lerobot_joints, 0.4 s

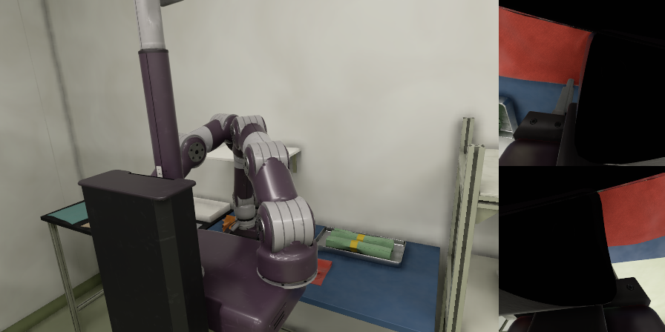R joints -45 48 13 97 -1 21 43, 352 99 862, 1 0 -100, 4 -100 0, 33. L joints -12 46 19 92 1 23 -164, 462 101 861, 0 -1 -100, -7 100 -1, 31. Torso joints 751. Base. Camera -503 -461 1480, 82 51 -27, 51 -86 -6
{"right_j1.pos": -44.8, "right_j2.pos": 48.2, "right_j3.pos": 13.2, "right_j4.pos": 97.0, "right_j5.pos": -1.0, "right_j6.pos": 21.1, "right_j7.pos": 43.2, "right_grip.pos": 36, "left_j1.pos": -12.3, "left_j2.pos": 45.8, "left_j3.pos": 18.9, "left_j4.pos": 92.4, "left_j5.pos": 0.7, "left_j6.pos": 22.8, "left_j7.pos": -164.4, "left_grip.pos": 33, "t1.pos": 750.7, "forward.pos": 0.0, "left.pos": 0.0, "turn_left.pos": 0.0}

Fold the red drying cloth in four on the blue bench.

{"right_j1.pos": -44.8, "right_j2.pos": 49.6, "right_j3.pos": 13.4, "right_j4.pos": 95.8, "right_j5.pos": -2.1, "right_j6.pos": 21.1, "right_j7.pos": 44.2, "right_grip.pos": 36, "left_j1.pos": -12.2, "left_j2.pos": 47.0, "left_j3.pos": 19.1, "left_j4.pos": 91.6, "left_j5.pos": 0.7, "left_j6.pos": 22.3, "left_j7.pos": -164.5, "left_grip.pos": 33, "t1.pos": 750.7, "forward.pos": 0.0, "left.pos": 0.1, "turn_left.pos": 0.0}
